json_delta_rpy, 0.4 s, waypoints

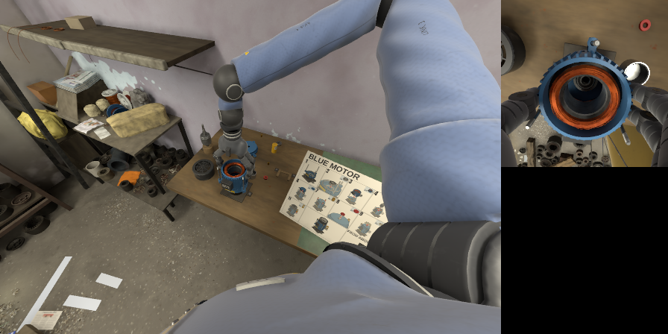R 596 -125 155, 0 3 -100, -63 -78 -3, 105, tips 0 -65 177, 15 63 178, -15 63 178. Base. Head -20 49. Camera 132 -32 712, 61 -22 -76, -34 -94 0

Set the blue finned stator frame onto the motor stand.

{"arm": {"position": {"x": -0.9, "y": 0.7, "z": -4.8}, "rotation": {"roll": 0.1, "pitch": 0.1, "yaw": 0.0}, "grip": 0.60, "thumb": {"thumb_x": 0.0, "thumb_y": 49.8, "thumb_z": -8.8}, "index": {"index_x": 0.0, "index_y": -41.1, "index_z": -5.0}, "middle": {"middle_x": 0.0, "middle_y": -41.1, "middle_z": -5.0}}, "head": {"pan": 0.1, "tilt": -0.1}}
